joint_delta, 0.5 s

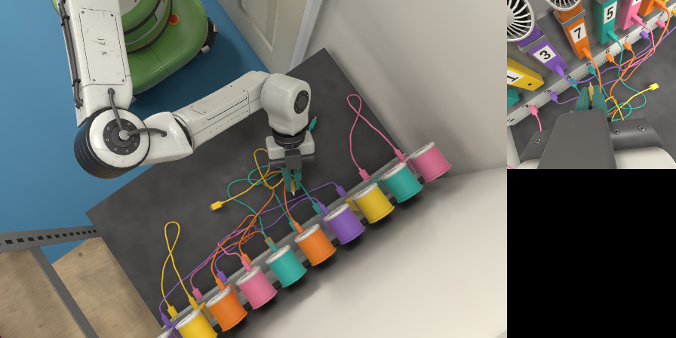R joints 31 94 -125 121 37 -85 132, 876 63 141, 63 -32 -71, -45 -89 0, 10. Torso joints 441. Base. Camera 877 -49 1124, -8 6 -100, 58 81 0

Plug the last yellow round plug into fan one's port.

R465510525427568685307490 T498 B500500500
